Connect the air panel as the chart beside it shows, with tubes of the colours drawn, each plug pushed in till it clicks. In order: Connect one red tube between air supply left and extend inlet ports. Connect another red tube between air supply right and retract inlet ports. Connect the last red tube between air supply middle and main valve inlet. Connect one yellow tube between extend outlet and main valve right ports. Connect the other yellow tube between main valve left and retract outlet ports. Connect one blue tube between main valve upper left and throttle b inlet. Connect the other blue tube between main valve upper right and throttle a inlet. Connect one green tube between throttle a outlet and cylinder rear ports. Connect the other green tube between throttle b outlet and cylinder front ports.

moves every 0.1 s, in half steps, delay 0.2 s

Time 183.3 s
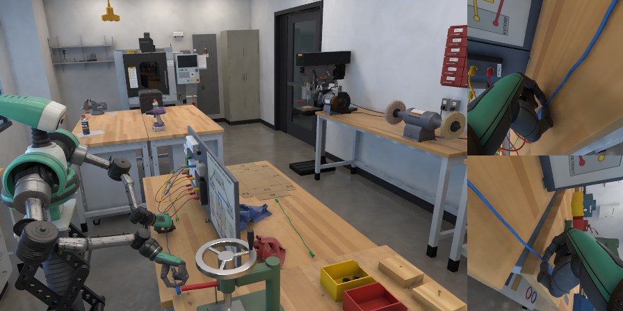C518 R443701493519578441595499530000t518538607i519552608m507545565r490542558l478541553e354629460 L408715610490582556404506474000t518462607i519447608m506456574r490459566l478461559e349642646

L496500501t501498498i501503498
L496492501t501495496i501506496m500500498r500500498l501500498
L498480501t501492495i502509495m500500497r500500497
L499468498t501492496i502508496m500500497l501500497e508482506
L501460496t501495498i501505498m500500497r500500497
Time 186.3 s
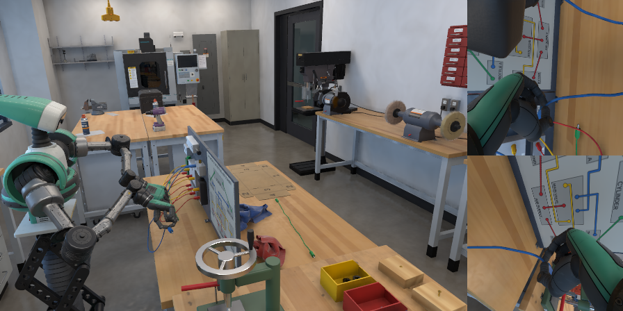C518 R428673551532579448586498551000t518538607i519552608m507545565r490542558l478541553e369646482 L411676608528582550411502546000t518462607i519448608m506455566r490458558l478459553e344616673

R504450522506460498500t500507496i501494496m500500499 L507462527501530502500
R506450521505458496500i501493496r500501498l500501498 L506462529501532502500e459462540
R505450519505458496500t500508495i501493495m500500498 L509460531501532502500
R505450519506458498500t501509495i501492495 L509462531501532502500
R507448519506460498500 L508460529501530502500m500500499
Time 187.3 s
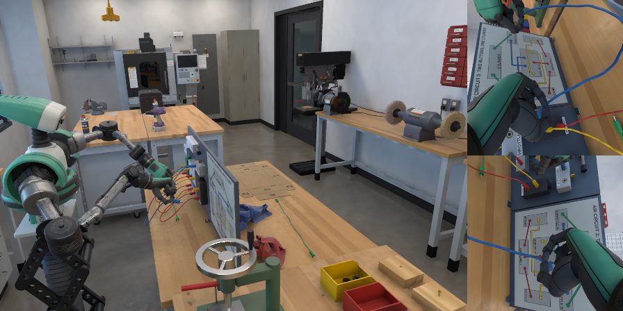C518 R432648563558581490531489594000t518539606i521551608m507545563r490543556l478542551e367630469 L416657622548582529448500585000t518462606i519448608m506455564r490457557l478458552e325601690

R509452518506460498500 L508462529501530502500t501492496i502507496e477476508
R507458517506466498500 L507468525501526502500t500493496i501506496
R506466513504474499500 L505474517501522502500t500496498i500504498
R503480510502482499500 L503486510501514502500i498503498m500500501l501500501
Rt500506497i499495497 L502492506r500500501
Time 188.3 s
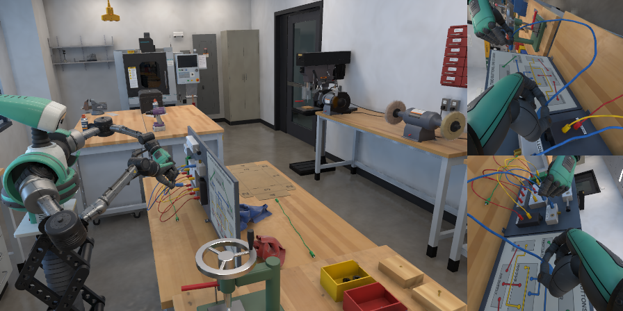C518 R434636569559580514497485599000t518538607i519552608m507545563r490543557l478542552e370627470 L419647628553583516471500596000t517461606i519448608m506455565r490457557l478459552e320597692

Rl500500501 B500504500
B500510500
B500517500
B500522500
Rm500500501 B500528500
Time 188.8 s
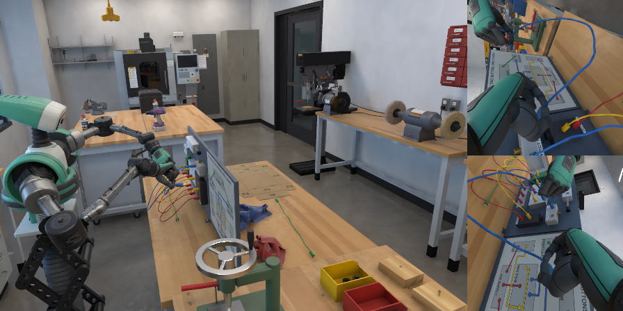C518 R434636571559580514497485599000t518538607i519552608m507545564r490543558l478541553e369627473 L418647631553583516471499596000t517461606i519448608m506455565r490457557l478459552e319597695

B500534500
B500539500
L499500502 B500544501
B500548501
B500553501
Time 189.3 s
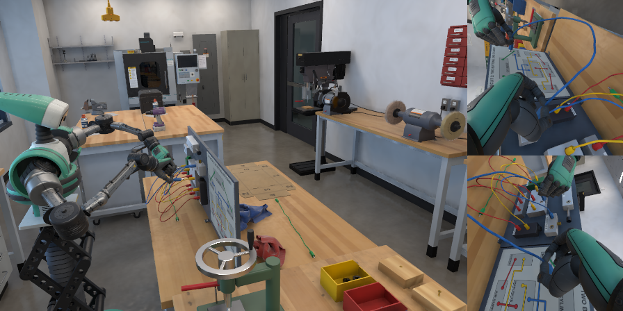C518 R428636589559580514497485599000t518538607i519552608m507545565r490543558l478541553e364627490 L413647648553583516471500596000t517461606i519448608m506455565r490457557l478459552e314597712

B500556500
B500560500
B500562500
B500564501
B500565501
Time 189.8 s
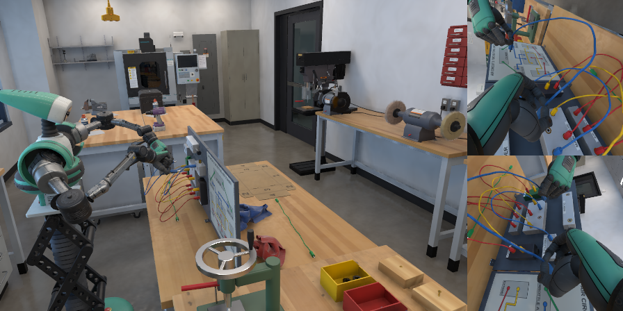C518 R419636616559580514497485599000t518538607i519552608m507545565r490543558l478541553e355627518 L404647676553583516471500596000t517461606i519448608m506455565r490457557l478459552e305597739

B500567501
B500568500
B500567500
B500566500
B500565501
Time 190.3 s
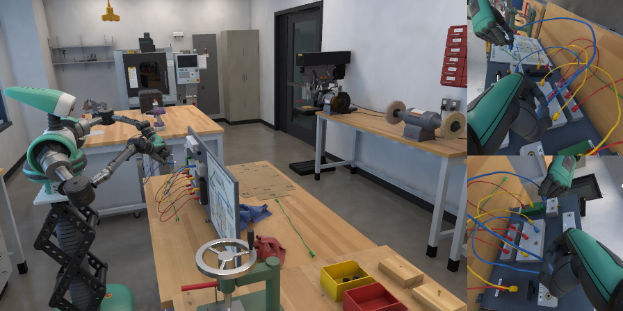C518 R409636649559580514496485599000t518538607i519552608m507545565r490543558l478541553e345627550 L394647708553583516471500596000t517461606i519448608m506455565r490457557l478459552e295597771

B500563501
B500560501
B500557500
B501554500
B501551500
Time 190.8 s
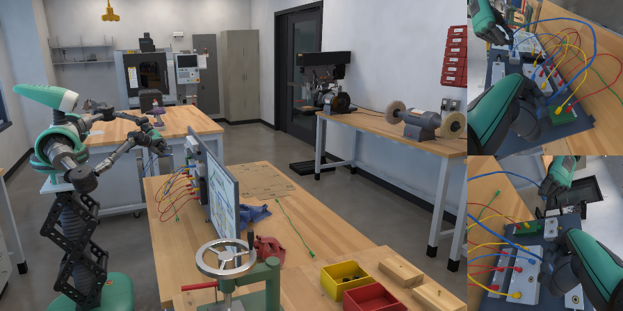C518 R400636679559580514496485599000t518538607i519552608m507545565r490543558l478541553e336627579 L384647738553583516471500596000t517461606i519448608m506455565r490457557l478459552e285597801

B500546501
B499541501
B500535500
B500530500
B500525500
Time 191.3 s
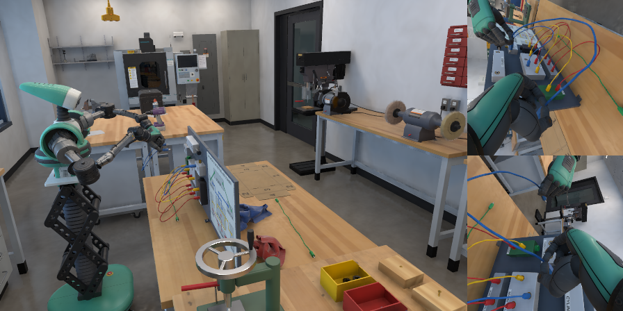C518 R393636701559580514496486599000t518538607i519552608m507545565r490543558l478541553e330627601 L377647760553583516471500596000t517461606i519448608m506455565r490457557l478459552e278597822

B500519501
B500513500
hold
hold
hold
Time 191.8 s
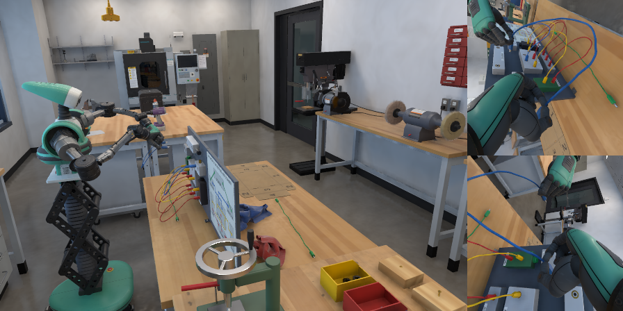C518 R390636710559580514496486599000t518538607i519552608m507545565r490543558l478541553e327627609 L374647769553583516471500596000t517461606i519448608m506455565r490457557l478459552e275597831

hold
hold
hold
hold
hold
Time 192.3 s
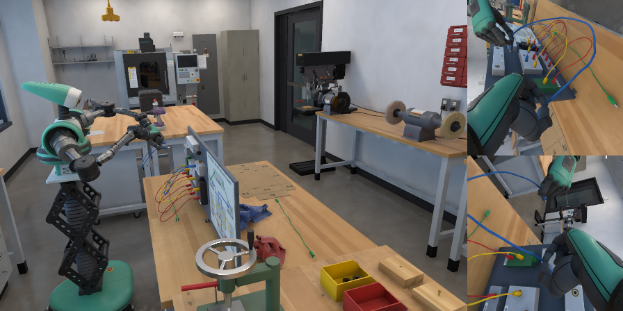C518 R391636708559580514496485599000t518538607i519552608m507545565r490543558l478541553e327627609 L375647767553583517471500596000t517461606i519448608m506455565r490457557l478459552e275597831

hold
hold
hold
R510502485500498500500 L511492478
R520506467500494500500 L521484455
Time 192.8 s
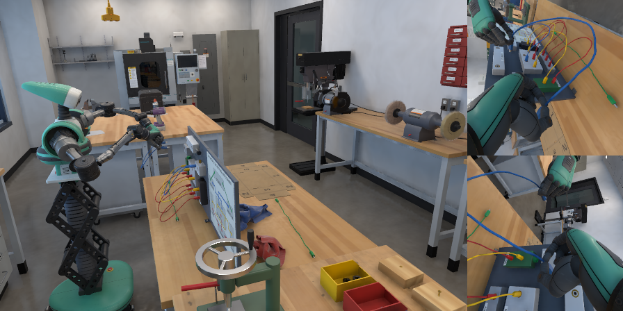C518 R391636708559580514496485599000t518538607i519552608m507545565r490543558l478541553e327627609 L375647767553583517471500596000t517461606i519448608m506455565r490457557l478459552e275597831

R533510447502492499500 L535476430
R537512438502490499500 L539472417e564476455
R542514432502490499500 L543470409e568470446
R540514435502490499500 L541470410
R541512437500490500500 L542470414t501495498i501504498
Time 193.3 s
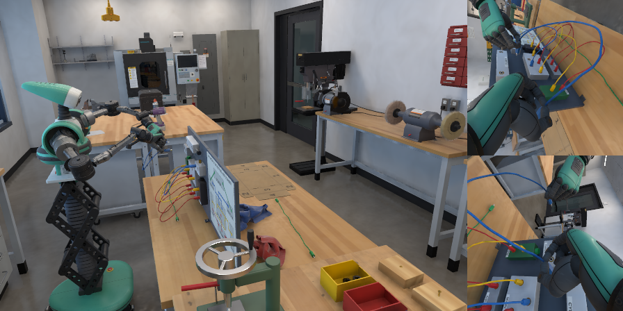C518 R399639695558579520488484598000t518538607i519552608m507545565r490543558l478541553e322624604 L384641749553583517471499596000t517461606i519448608m506455565r490457557l478459552e289592821

R539512437500490500500 L541470414t501495497i501505497m500500499l500499499
R539512437500490500500 L542470414t501494497i501506497r499500499
R540514435500490500500 L542470412t501496498i501504498e550484426
R541514439499490498500 L542470412e547484421
R542514443501490498500 L545472417499502498500t501495497i501505497e542492420
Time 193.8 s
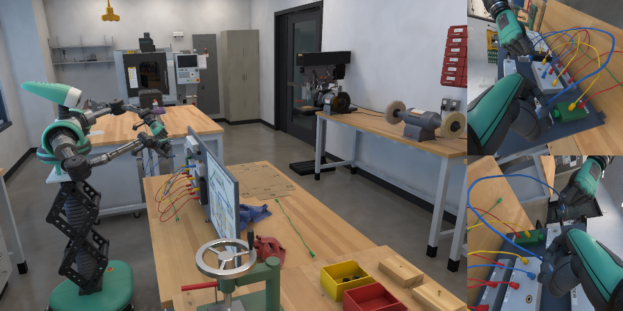C518 R408642679556579526479483596000t518538607i519552608m507545565r490543558l478541553e320624602 L394634727553583517471499596000t517461606i519448608m507455564r490458557l478458552e303589804

R551514459500492500500 L552482440t501494497i501506497m500500499
R558516478500494500500 L558494469t501493496i501507496r500499499
R556514501 L555506497t501492496
R545514512m500500499 L547510512i500507495
R526506511 L527508513
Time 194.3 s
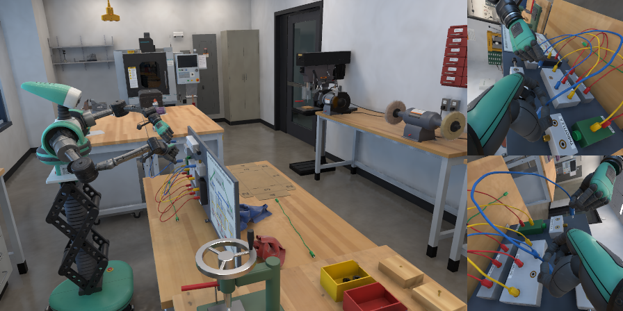C518 R420646672555578530474482595000t518538607i519552608m507545565r490543558l478541553e327629610 L406631716553583516472499596000t518461606i521449608m507455563r490457556l478458551e312590787

Lt501493496i500506496
Lt501495498i501504498l501500499
Rm500500501 Lt501496498m500500501l501500500
Lr500501501
Lm500500502l500501501
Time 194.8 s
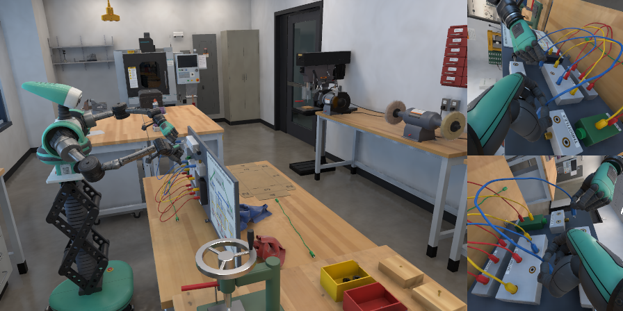C518 R423646673555578530474483595000t518538607i519551608m507545564r490543558l478541553e330630613 L409632717554583516472500596000t517461606i520448608m507455563r490457556l478458551e313592785

hold
R501500502 L502498501r500500501
Ll501500501
hold
R500498500
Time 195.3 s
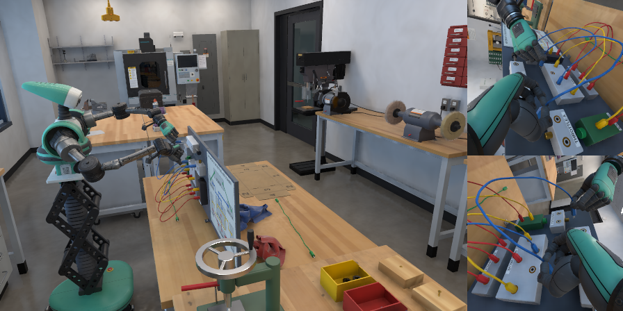C518 R424647673555578529474483595000t518538607i519552608m507545565r490543558l478541553e330630613 L410632718554583516471500596000t517461606i520448608m507455565r490458558l478459552e313593785

hold
hold
hold
hold
hold
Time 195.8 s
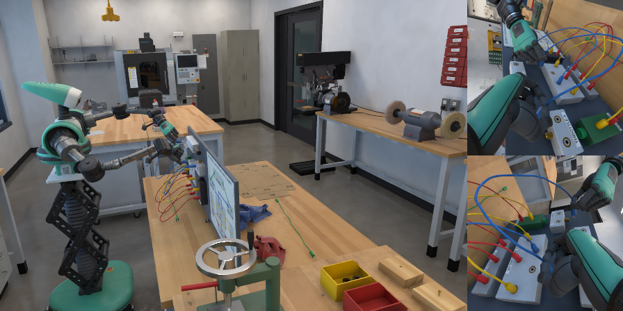C518 R424647673555578529474483595000t518538607i519552608m507545565r490543558l478541553e330630613 L410632717554583516471500596000t517461606i520448608m507455565r490458558l479459553e313593785

hold
hold
hold
R498520507500502500500 L499520502500496500500
R497540511 L499542504500492500500
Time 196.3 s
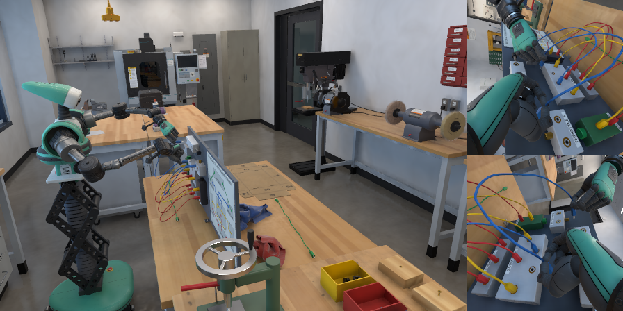C518 R424646673555578529474483595000t518538607i519552608m507545565r490543558l478541553e330630613 L410632717554583516471500596000t517461606i520448608m507455565r490458558l479459553e313593785

R494556516499504502500 L499558504500492500500e501510504
R495554514499504502500 L499556504500492500500
R497544513 L501544504500492500500
R498530509500502500500 L501530504
R504512507 L505514503
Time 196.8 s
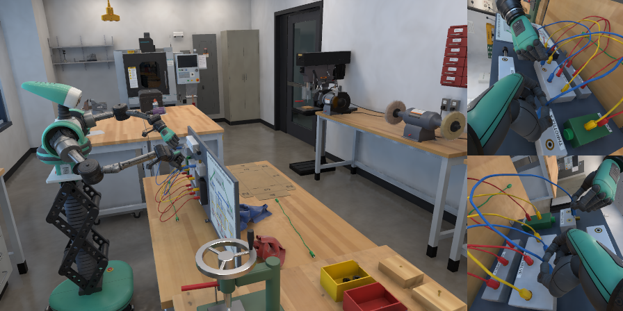C518 R423658676554579527477483596000t518538607i519552608m507545565r490543558l478541553e328634614 L410644719552583520465500594000t517461606i520448608m507455565r490458558l479459553e313595786

R507504504 L509504504
R512498505 L512500505
R514500505 L514498505
R514498506 L514500505
R514500505 L514500505
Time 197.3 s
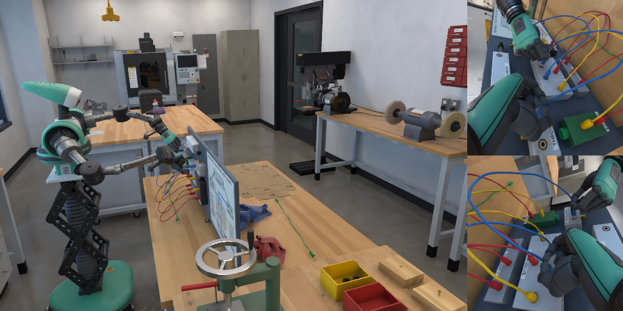C518 R425660678555579527477483596000t518538607i519551608m507545565r490543558l478541553e330635616 L413646720552583520465500594000t517461606i520448608m507455565r490458558l479459553e314597784

R509498504 L510500506
Rt500506497i501495497m500500499r500500499l500500499 Lt501495497i500505497m500500499r500500499l500500499
Ri501494497 Lt501494497
Rt500507496i501494496m500500498 Lt501493497i501506497m500500498r500499498l500499499
R507502502t501508496i502493496r500500499 Lt501492496i501507496
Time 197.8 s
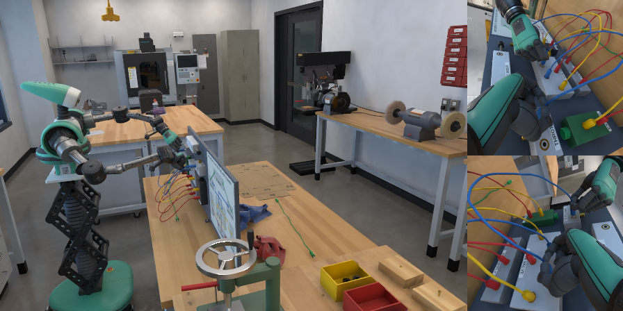C518 R426660678555579527477483596000t518538606i519551608m507545565r490543557l478541552e331635618 L413646719553583520465500594000t517461606i519449608m507455564r490458557l478459552e315598783

Rt501509496l500501499 Lt501491496
Ri501492496r500501499
Ri497494496
hold
Ri501492495
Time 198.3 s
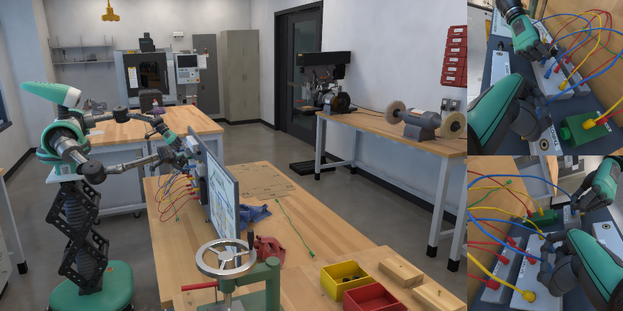C518 R426660678555579527477483596000t518539606i520551608m507545563r490543556l478542551e331635618 L413646719553583520465500594000t517461606i519449608m507455563r490457556l478458551e315598783

hold
hold
hold
hold
hold
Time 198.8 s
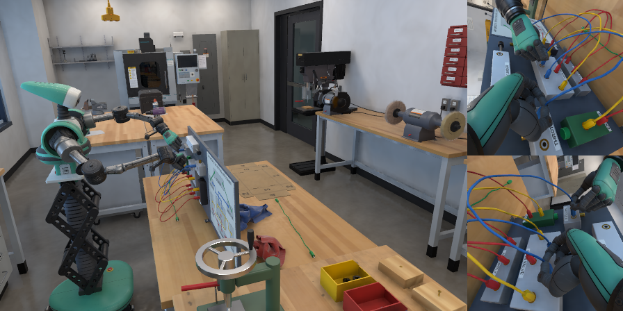C518 R426660678555579527477483596000t518539606i519551607m507545563r490543556l478542551e331635618 L413646719553583520465500594000t517461606i519449608m507455563r490457556l478458551e315598783

hold
R511502503t501510495i502491495 L510502508t502490495i502509495
R516504504t502513493i503488492 L515504508t502486492i502512492
R521506507t502514492i503487491 L520504511i503513492
R525506508l501500500 L524506512
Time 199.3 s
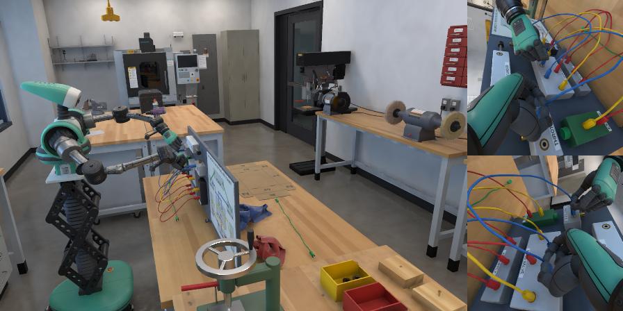C518 R427660678555579527477483596000t518539606i519551607m507545563r490543556l478542551e331635618 L413646720553583520465500594000t517461606i519449607m507455563r490457556l478458551e315598783

R525506508 L524506512t502486492
R529504507 L528506517
R532506510i503488492 L532508518
R536508511 L534510520m500499500
R536508511 L537510521
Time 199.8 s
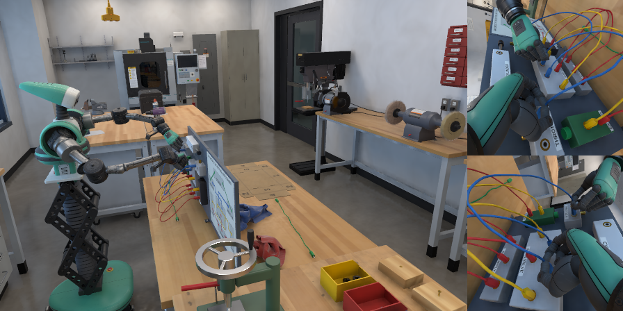C518 R428660678555579527477483596000t518539604i519551606m507545563r490543556l478542551e333635621 L415646720553583520465500594000t518461605i519449607m507456563r490457556l478458551e315601780

R536510511 L537510523
R533508507t501514494i502488494 L533510520
L532510518
R526506505 L525508516
R515504502e496494487 L515504510
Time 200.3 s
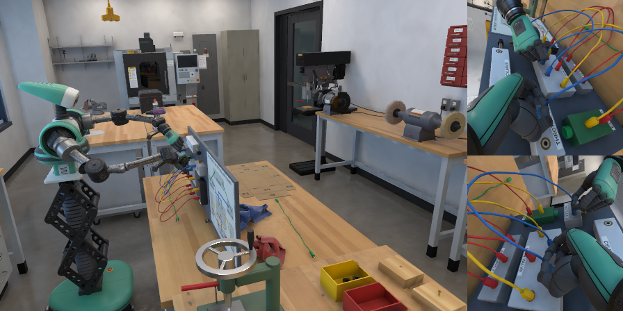C518 R429660679555579527477483596000t519539604i520551606m507545563r490543556l478542551e335635623 L416646720553582520465500594000t518461605i519450606m507455563r490457556l478458551e316602779

R504502501i502488493 L506502507e494484516
R496500499 L497500503e494480516
R491498498 L492498502
R492496500 L492496500
R492498500t501512494i502489493m500501499 L492498500
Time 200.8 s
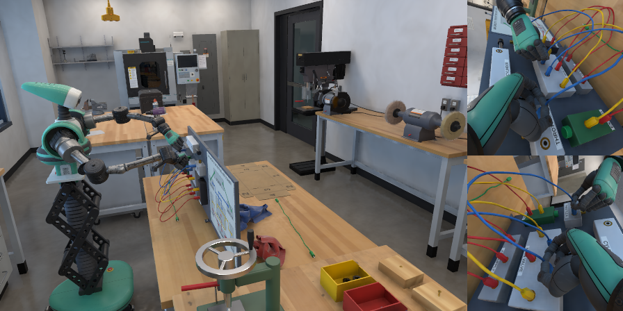C518 R429660679555579527477483596000t518539606i519551607m507545563r490543556l478542551e332634618 L415646720553583520464500593000t517461606i519449608m507455563r490457556l478458551e315598782

Rt501508496i502492496 Li503513491
Rt501509495i502491495 Lt502485491
Rt501511494i502490493
Rt502512493i503488492
Rt501511494i502490493m500499501r500499500 L496498499t502487492i503511492m500501501
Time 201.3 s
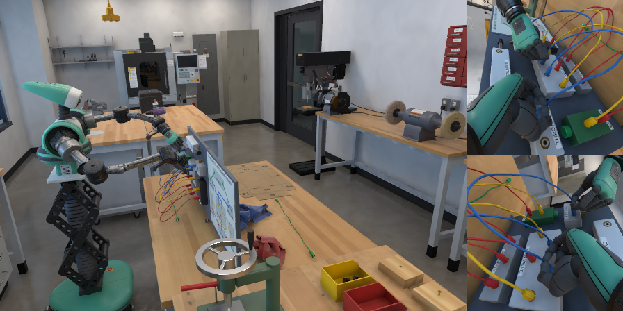C518 R428660678555579527477483596000t518539606i519551608m507545562r490543556l478542551e332634618 L415646720552583520464500593000t517460606i519449608m507455563r490457556l478458551e315598783

R496498501t501503497i501498497m499499505r500500503l501498503 Lt501496496i501502496m500501505r500500503l501502502
R498498501t500495500i499508499m499499506r500496506l501498506 L498498499t500505500i499492499m500501508r500504506l501502506
R498498501t500492501i498511500m500498508r500498505l501498507 L498498501t501508500i499489500m500501509r500504507l501502507
R493486498t500491501i498511500m500499508 L493486496t501510502i499489501r500502506
R486466494i499506500r500500502l500499503 L484464494t500506501i499494501r500500504l500501503
R479458491498506501500t500498500i500501500m500500502r500500502 L469458500499492498500t500502500m500500502r500500502
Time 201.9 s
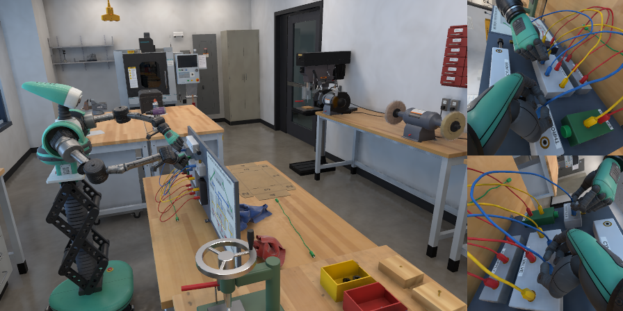C518 R428660679555579527477483596002t517534607i518560608m506543570r490540562l479540557e332634618 L415646720552583520465500593002t518466606i518440607m507456572r490460563l479461557e315598783

R474464497498514501500m500501501r500500502 L452472515499482498500i500501500r500500502l500500501
R473476501496524501500r500500502l500500501 L438494532499470498500
R474486505496532501500t500501500r500500502 L431510544499464498500e467442545
R474492509496536501500 L433522550499460498500e469456540
R474496511496538501500 L440534552500458500500e476478534
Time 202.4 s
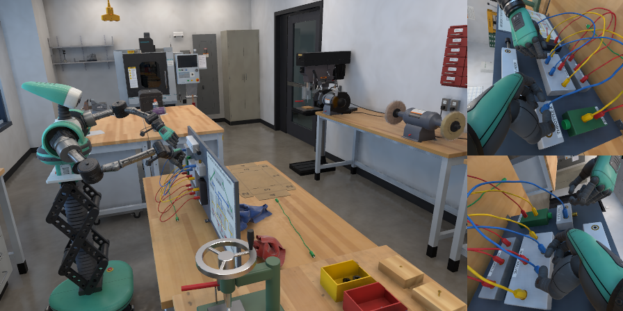C518 R423652677557580519489485598008t517530607i518563608m506544574r490540565l479539559e326630610 L404640724550582527452501588007t518469606i518437608m507457574r490460566l479461560e309586792

R474494511494538502500 L452544551499458498500e486496525
R474496511495536504500 L464552551499458498500e494508516
R475494513496536501500 L475556551499458498500e501518510
R475496513496538501500 L479566551500458500500e507524502
R476496511494538502500 L483570552499458498500e510530499
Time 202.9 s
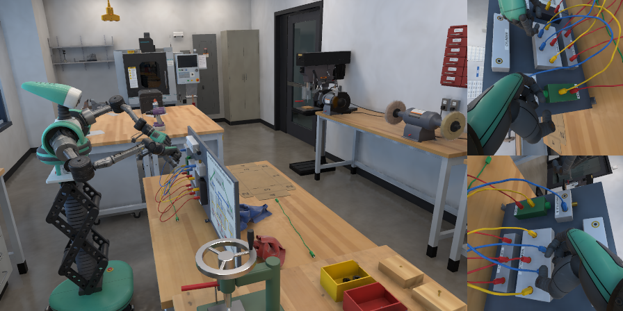C518 R416651679558581496521490597007t518531607i518563608m506544574r490540566l479539560e322625604 L391650738539581543425502566007t518469606i518437608m507457574r490460566l479461560e306585798

R478494510494538502500 L484572554499458498500e512532497
R474494511494538502500 L486572556499458498500
R470494512494540502500 L486572554499460498500
R464492514494540502500 L487574549499460498500
R459492516494538502500 L489576544501462498500
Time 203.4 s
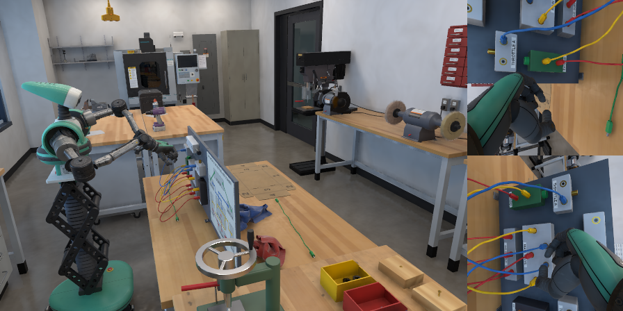C518 R410650681552581473552495585007t518531607i518563608m506544574r490540566l479539560e325628607 L387668752522581554406503534007t518469606i518437608m507457574r490460566l479461560e308594798

R455492517494538502500 L492582538501464498500e515572486
R455494517494538502500 L493588529499464498500e508596490
R457500518494536502500 L494594522500466500500e507596479
R459510518494530502500 L495594520500466500500e509580464
R467522517496520501500 L496584516501472498500e510562460
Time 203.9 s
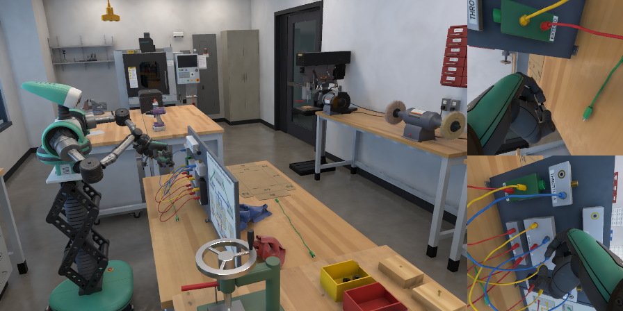C518 R399648684539580454577498564007t518531607i518563608m506544574r490540566l479539560e331632617 L384689762505581558400504502007t518469606i518437608m507457574r490460566l479461560e311613795

R481534514498510501500 L497566511501478498500
R490534509 L498544507501486498500
R497520503 L499520502500492500500
hold
R500500500 L500498500
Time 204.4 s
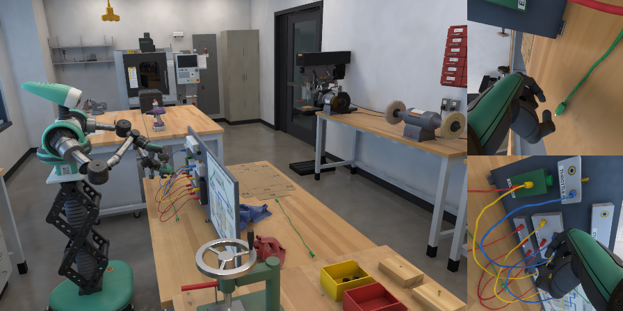C518 R393655687533579448584500554007t518531607i518563608m506544574r490540566l479539560e333637621 L382706765494580559402505483007t518469606i518437608m507457574r490460566l479461560e312624788

hold
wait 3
R499498498
hold
hold
L499498498
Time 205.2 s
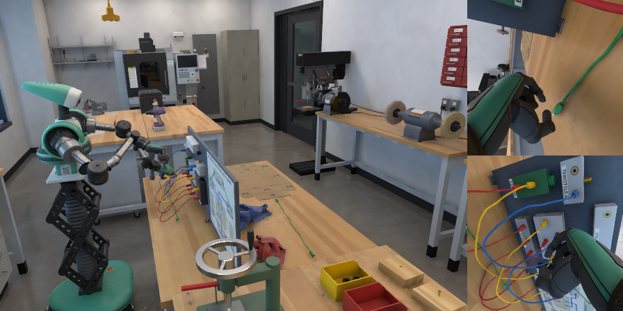C518 R393655687533579448584500554007t518531607i518563608m506544574r490540566l479539560e333637621 L382706765493581559402505482007t518469606i518437608m507457574r490460566l479461560e312624788

hold
L499502498
L501516496499498498500
L504530491499496498500
L503536489500496500500
L502532493t500497500i500503500
L499528498t500495500i500505500
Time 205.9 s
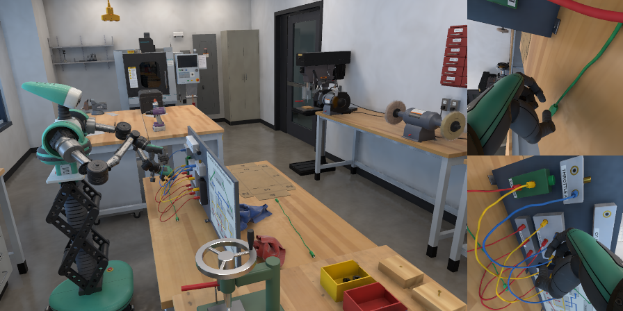C518 R393655687533579448584500554007t518531607i518563608m506544574r490540566l479539560e333637621 L383711764492581559402505480007t518469606i518437608m507457574r490460566l479461560e312627784

L501522502
L498514501i501505500
Lt500498500i501505500
hold
Lt500498500i500505500
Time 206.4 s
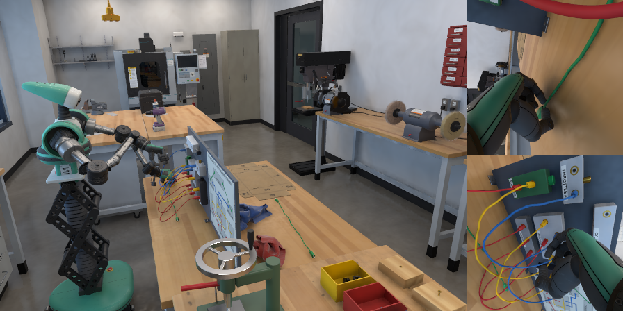C518 R393655687533579448584500554007t518531607i518563608m506544574r490540566l479539560e333637621 L383715763492581559402505480000t517464606i519443608m507457574r490460566l479461560e311630782

Lt500498500i500505500
Lt500497500
Lt500502500i501505499
Li501505498
L498506501i501505498
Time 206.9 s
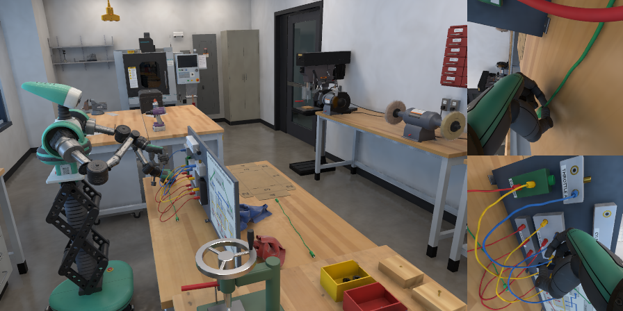C518 R393655687533579448584500554007t518531607i518563608m506544574r490540566l479539560e333637621 L383715763493581559402506480000t517463607i519447609m507457574r490460566l479461560e312630782

L498504501t500499499i500501499
L496496499t500495498i500503498m500500499r500499499l500500499
L496486499t501492497i501505497m500500497r500500497l501500497
L499472498i501506497e504478507
L501464498t500496498i501504498m500500497r500500497
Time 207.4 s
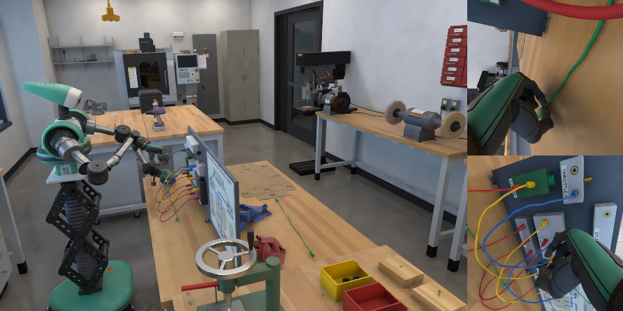C518 R393655687533579448584500554007t518531607i518563608m506544574r490540566l479539560e333637621 L383713763492581559402505480000t518463606i519448607m507457572r490460565l479461558e311630783

L500456494t500497499m500500497r500500497l501500497
L500454492i501503498m500500497r500500497
L500468494m500500497r500500497
L501486498t500496498m500500497l500499498
Lm500500497r500499498
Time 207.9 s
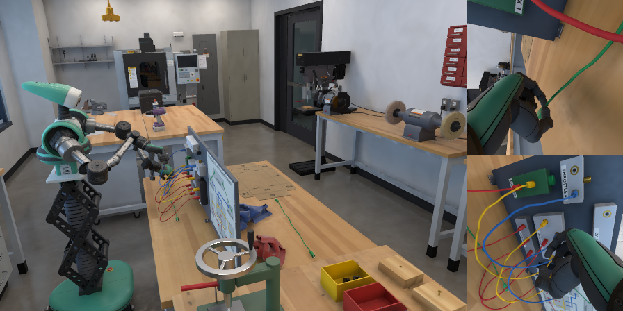C518 R393655687533579448584500554007t518531607i518563608m506544574r490540566l479539560e332636621 L383704762492581559402505480000t518463606i520448608m507456568r490460561l479461555e312624785

Lm500499498
Ll500499499
R492498508 L495500514r499499499
R481498522 L486498539500498500500
R465500539 L477498567r500499499e486482554
R453500555500502500500e519512540 L472496585501496502500
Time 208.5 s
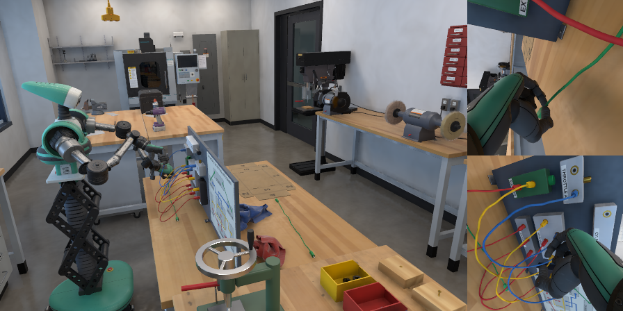C518 R392655688533579448584500554007t518531607i518563608m506544574r490540566l479539560e333637622 L383704764492581559402505480000t518463606i520448608m507456565r490459559l479459553e312623788

R445500563 L469498592
R444500567500502500500 L468496594501496502500
R448510568500502500500 L466498594
R458522572502504499500 L468496594502496501500e463480560
R474540570502506499500 L467496592e463478554
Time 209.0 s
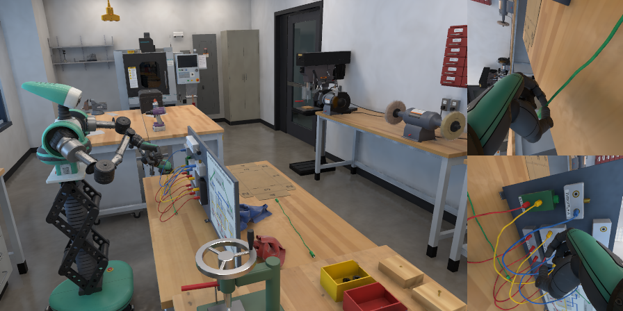C518 R381655703533579448585500553007t518531607i518563608m506544574r490540566l479539560e338641636 L375704785490580559403504477000t518463606i520448608m507456565r490458558l479459552e304619805

R490556563502510499500 L469496592501496504500
R509566554502512499500 L470496593
R521572546504512499500 L468498594501498502500
R528572540504512499500 L467498592502498501500e452486544
R529574538504510499500 L467498592502496501500e451494541
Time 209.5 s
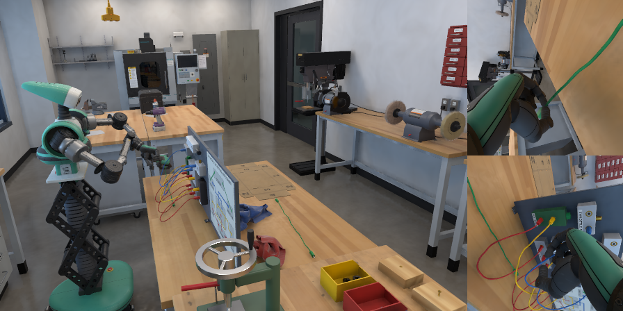C518 R377668718529580447589499546007t518531607i518563608m506544574r490540566l479539560e338648651 L368703809487580559403503475000t518463606i520448608m507456565r490458558l479459552e293615819

R530574540504510499500 L467496592501496502500e445504540
R530576540504510499500 L466498594501496502500e440504539
R530572540503510497500 L468496594501498502500e448494531
R527574538503512497500 L468498594502498501500
R521568538505510496500 L468496594502496501500
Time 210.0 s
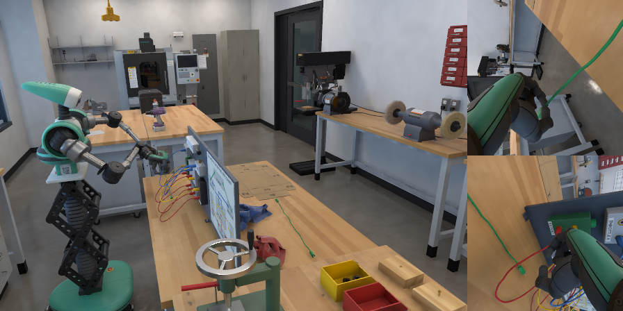C518 R385689729523581446593497536007t518531607i518563608m506544574r490540566l479539560e335652663 L359703834484579559404501472000t518463606i520448608m507456565r490458558l479459552e280614829

R512566536504508499500 L467498592e448508523
R503554532504506499500 L471496583501498502500
R499540525502506499500 L476498569501498502500
R496524516 L485498544
L493498519
